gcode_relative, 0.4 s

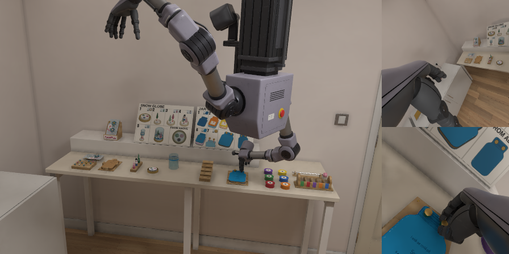R 345 -450 894, 0 1 -100, 60 -80 -1, 9, tips 15 34 124, 21 57 125, 5 59 125, -12 43 56, -28 40 51. L 293 484 1753, 0 0 -100, -100 0 0, 96, tips 15 12 123, 26 -105 124, 5 -106 125, -16 -106 122, -40 -102 103. Base. Camera -720 1244 1783, 64 -71 -29, -74 -67 2

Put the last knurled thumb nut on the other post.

T1 G91 G1 X-0.2 Y-1.9 Z-0.4 A-0.1 B0.2 C-46.0 S0.0
